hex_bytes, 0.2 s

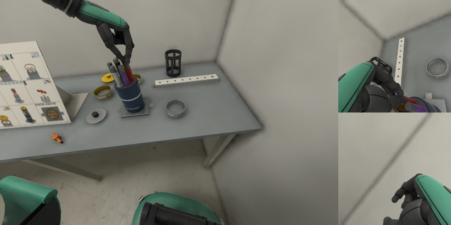R 176 -298 262, 12 82 56, 19 -58 79, 17, tips 15 24 124, 15 70 126, 6 43 74, -10 40 66, -22 39 60. L -145 163 350, 0 100 1, -82 0 -57, 0, tips 15 -42 124, 23 -51 125, 6 -49 124, -10 -41 61, -22 -40 56. Base. Head 13 38. Camera 388, -4 78 63, 100 5 0

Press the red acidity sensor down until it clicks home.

800800800800800800D0F80080080080080080080080080080080080080080080083085371A800800800FFF800800800800800800800800800800800800800800800800800800800800
